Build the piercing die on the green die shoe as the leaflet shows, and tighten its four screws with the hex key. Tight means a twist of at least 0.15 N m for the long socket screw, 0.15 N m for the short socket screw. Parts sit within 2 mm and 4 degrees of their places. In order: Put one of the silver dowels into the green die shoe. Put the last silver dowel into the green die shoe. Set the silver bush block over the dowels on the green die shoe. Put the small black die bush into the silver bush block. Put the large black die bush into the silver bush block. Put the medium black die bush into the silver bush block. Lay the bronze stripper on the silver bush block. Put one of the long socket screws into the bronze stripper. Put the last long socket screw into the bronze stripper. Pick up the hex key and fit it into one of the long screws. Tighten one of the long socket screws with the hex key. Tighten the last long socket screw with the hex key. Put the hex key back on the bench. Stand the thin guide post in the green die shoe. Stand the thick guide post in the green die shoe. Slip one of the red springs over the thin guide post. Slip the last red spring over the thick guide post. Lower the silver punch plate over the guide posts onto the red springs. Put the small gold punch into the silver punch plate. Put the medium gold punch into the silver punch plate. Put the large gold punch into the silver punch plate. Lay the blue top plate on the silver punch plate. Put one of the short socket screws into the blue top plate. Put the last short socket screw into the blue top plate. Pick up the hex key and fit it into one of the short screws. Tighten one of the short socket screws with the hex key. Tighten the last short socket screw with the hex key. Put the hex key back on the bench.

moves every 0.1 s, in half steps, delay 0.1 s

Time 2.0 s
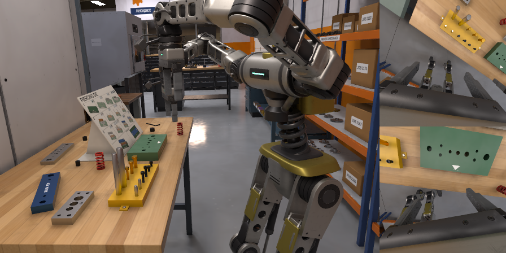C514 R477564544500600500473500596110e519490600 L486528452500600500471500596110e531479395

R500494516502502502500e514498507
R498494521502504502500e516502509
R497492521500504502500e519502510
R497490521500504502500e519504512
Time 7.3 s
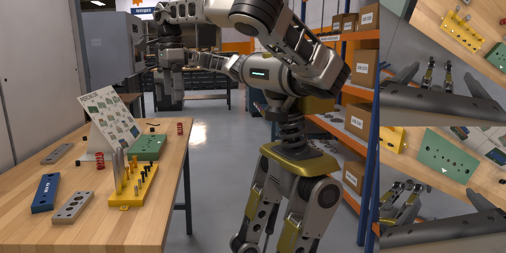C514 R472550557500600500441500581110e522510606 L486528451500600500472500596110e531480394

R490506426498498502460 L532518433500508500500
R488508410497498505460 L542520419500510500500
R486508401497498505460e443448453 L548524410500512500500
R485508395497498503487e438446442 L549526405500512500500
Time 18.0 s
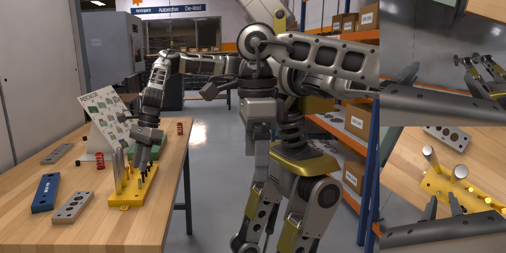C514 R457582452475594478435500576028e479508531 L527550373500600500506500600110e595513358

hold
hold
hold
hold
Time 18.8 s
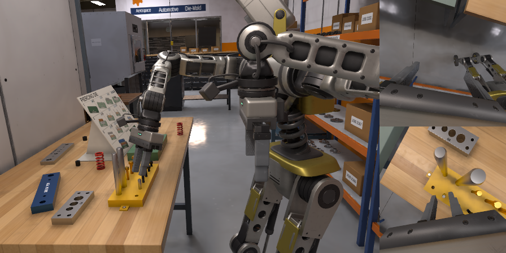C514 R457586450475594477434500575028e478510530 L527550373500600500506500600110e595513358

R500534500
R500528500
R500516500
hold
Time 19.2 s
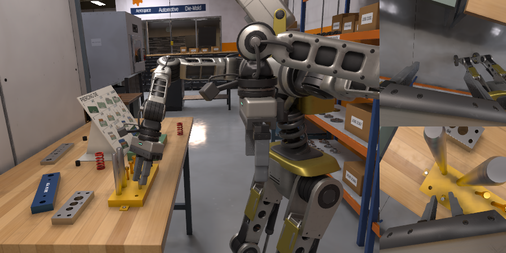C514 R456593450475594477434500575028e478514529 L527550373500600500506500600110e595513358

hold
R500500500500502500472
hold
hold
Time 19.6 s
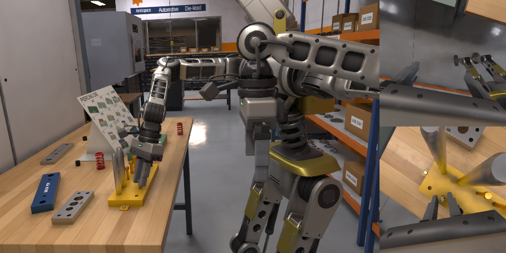C514 R456593450474594477435501576009e478514529 L527550373500600500506500600110e595513358

hold
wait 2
R500482500
R500464500
R500448500e502466508
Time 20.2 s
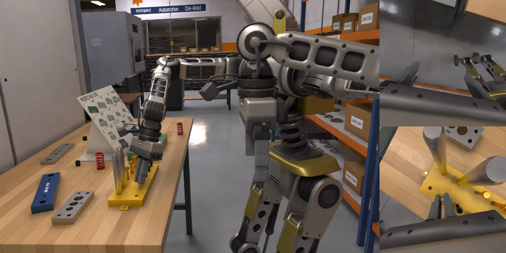C514 R456589450474594477435500576008e478512529 L527550373500600500506500600110e595513358

R507442503
R531444510
R555456519
R568476522
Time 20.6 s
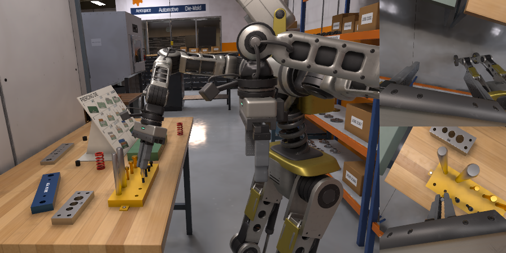C514 R463578452474594477435500576008e479504533 L527550373500600500506500600110e595513358

R568492520e504478509
R555500517
R539500512
R520500508
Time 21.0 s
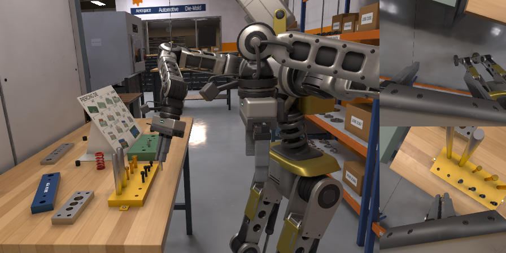C514 R475577455474594477435500576008e479501535 L527550373500600500506500600110e595513358

hold
R500502500
hold
hold
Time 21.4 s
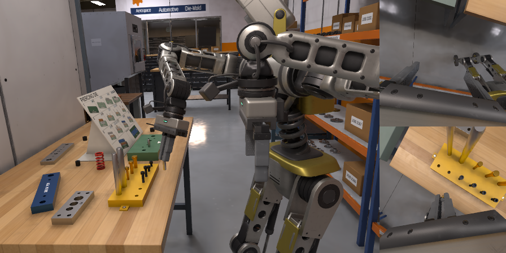C514 R476577456474594477435500576008e479501535 L527550373500600500506500600110e595513358

hold
B500500497
B500500489
B500500477
B500500465
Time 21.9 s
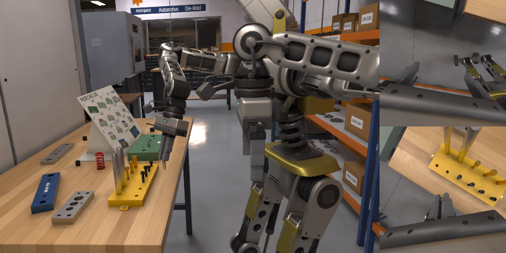C514 R475577459474594478437500578008e481501539 L523550374500600500510500600110e591513358

R498500502 L498500502 B500500454
B500500444
L498500502 B500500436
R500500502 B500500430
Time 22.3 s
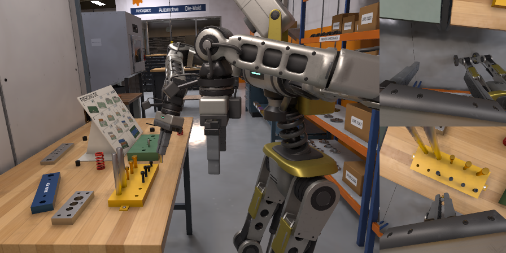C514 R471577477470594483451501587008e490501554 L505550385500600500526500597110e569513358

L498500500 B500500426
B500500423
B500500423
B500500424
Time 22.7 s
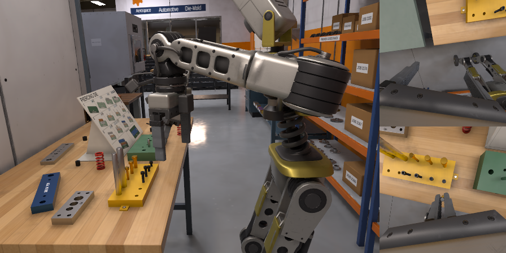C514 R471577502467594490472501596008e508501573 L483550405500600500547500588110e539513364

B500500428
B500500433
B500500440
B500500449
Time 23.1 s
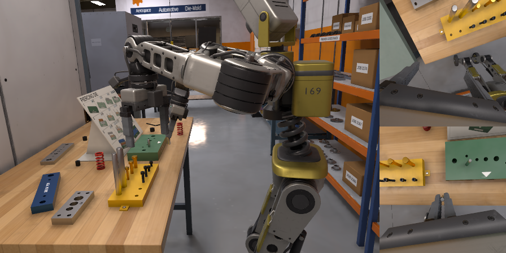C514 R476577524466594497492501600008e526501586 L468550427500600500564500577110e515513375

B500500459
R500500498 L502500498 B500500470
B500500482
R499498496 L501500496 B502500494
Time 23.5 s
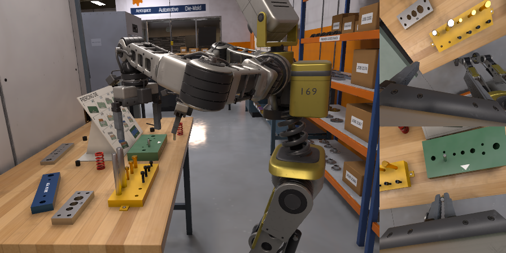C514 R480577534466594500502501600008e536501590 L463550438500600500571500570110e504513381

B510500500
R498500500 B523500501
B538500500
B550500500
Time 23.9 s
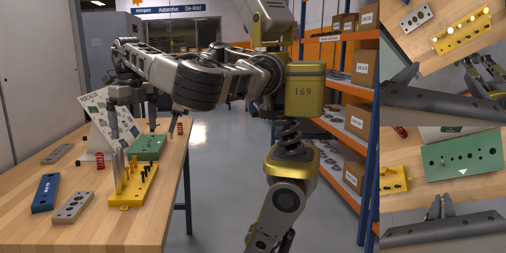C514 R472577537465594500502500600008e528501594 L455550441500600500571500570110e497513385

B557500500
B559500500
B558500500
B552500500
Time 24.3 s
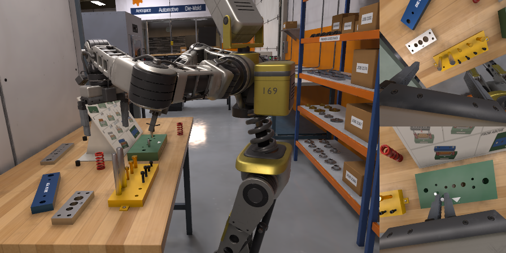C514 R449577548466594500502501600008e505501605 L432550452500600500571500570110e474513396

B542500500
B530500500
B515500500
B503500506
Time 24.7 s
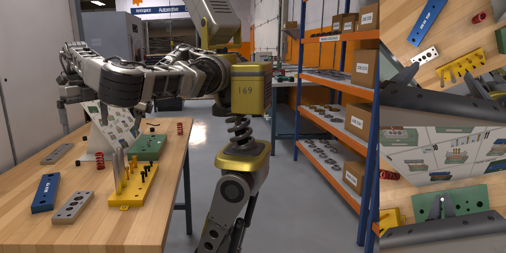C514 R436577554466594500502501600008e492501611 L419550458501600500571500570110e461513402

B499500521
B499500539
R497500497 B500500549
L500500498 B500500549
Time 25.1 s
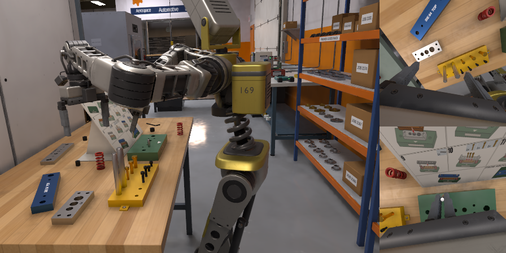C514 R433577543466594497492500600008e483501606 L425550446500600500564500577110e473513395

B501500538
B501500520
L498500502
R501502504 L499500504
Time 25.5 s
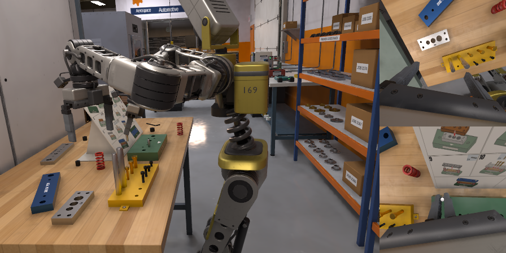C514 R430577535466594494484500599008e475501601 L430550438500600500558500582110e481513390

hold
R500500500 L500500500
hold
hold
hold
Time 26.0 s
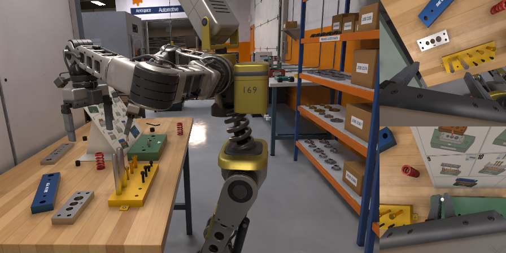C514 R430577536466594494485501599008e476501602 L430550438500600500558500581110e481513390

R511500514500494500500
R521500532500486500500
R534500550500476500500
R542502560500470500500
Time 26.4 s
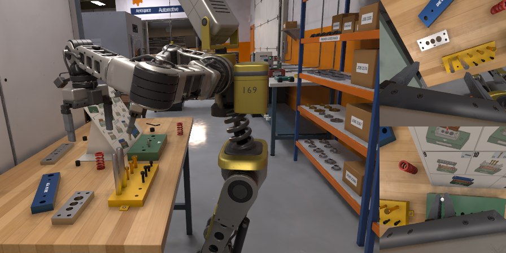C514 R435577542467594491475500597008e481501609 L430550438500600500558500581110e481513390

R548502567500468500500e566498576
R550502571500466500500e573498570
R551502573500466500500
R553502572500466500500
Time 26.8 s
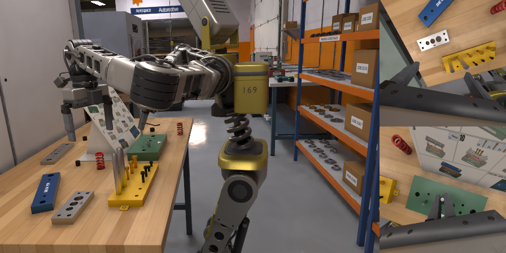C514 R445578557470594483451500587008e497501625 L430550438500600500558500581110e481513390

R548506567502468500500
R539514557502472500500
R524526536502482498500
R512532516
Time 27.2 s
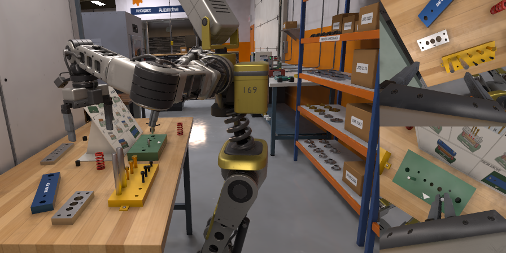C514 R454581569474594477435500576008e511505634 L430550438500600500558500581110e481513390

R503522505500498500500
hold
hold
hold
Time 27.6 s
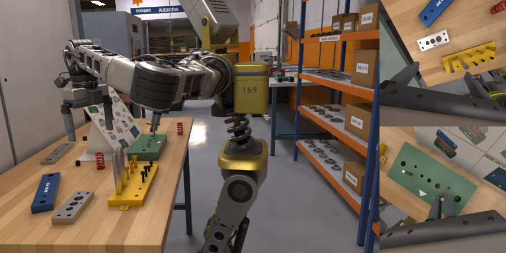C514 R454583570474594477435500576008e512507635 L430550438500600500558500581110e481513390

R500508500
R500516500
R500518500
R500516500
R500518500e493500497
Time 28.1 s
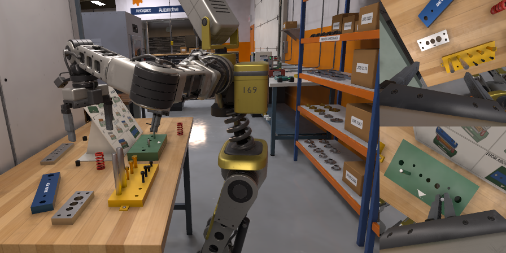C514 R454586570474594477434500576008e511508634 L430550438500600500558500581110e481513390

R500518500
R500510500502500500500
hold
R500502500
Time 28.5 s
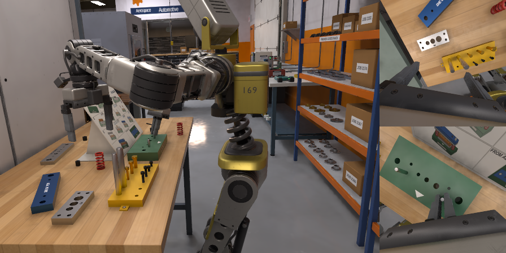C514 R454589570474594478435500576008e509508634 L430550438500600500558500581110e481513390

hold
R500502500500500500512 L500496500500500500464
L500476500
R500498500 L498456500500502500500
